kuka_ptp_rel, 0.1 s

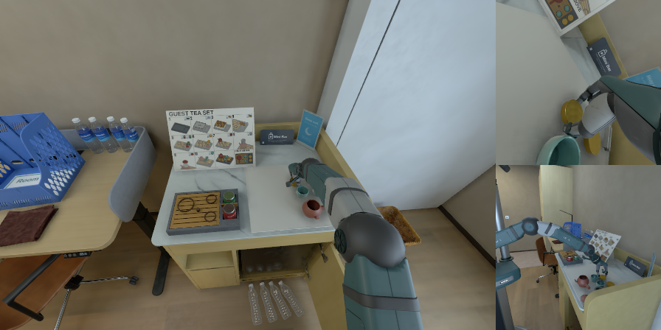R joints -57 57 64 21 -20, 463 628 23, 21 -6 -98, 29 96 0, 29, tips 15 16 124, 15 76 125, 6 44 68. Torso joints 630. Base. Head 60 45. Camera -19 244 695, 35 62 -70, 87 -50 0

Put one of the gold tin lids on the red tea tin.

PTP_REL {A1 -1.20, A2 -2.25, A3 3.42, A4 -1.18, A5 -0.15}
GRIP(14.7)
SET_middle({middle_x 0.0, middle_y 0.0, middle_z -1.4})
